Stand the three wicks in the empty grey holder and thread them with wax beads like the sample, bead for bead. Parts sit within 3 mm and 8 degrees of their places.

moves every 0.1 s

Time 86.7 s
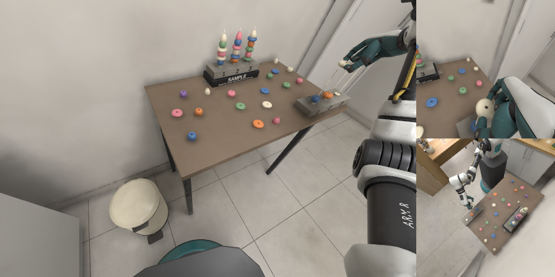C552 R615555374462591518543500590021t517521607i517571607m506545563r490542556l478542551e599565287 E486537

R491507502
R496508500
R499511498t499506498r500501499
R500516498
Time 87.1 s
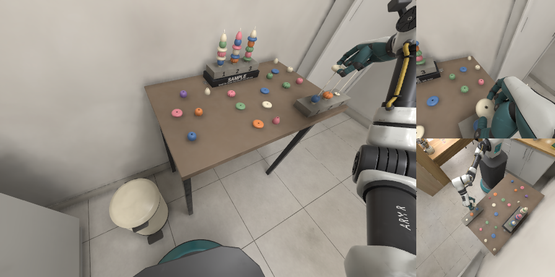C552 R613559374462591519543500590021t516521607i517571608m506545563r490543556l478542551e599568286 E486537

R499526498
R499536499
R499543499
R500542498
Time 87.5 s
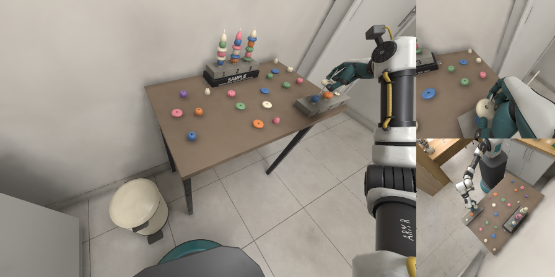C552 R613575375462591518543500590021t516522607i517571608m506545563r490543556l478542551e605573277 E486537

R499535498
R499525498
R499514499
R499506499
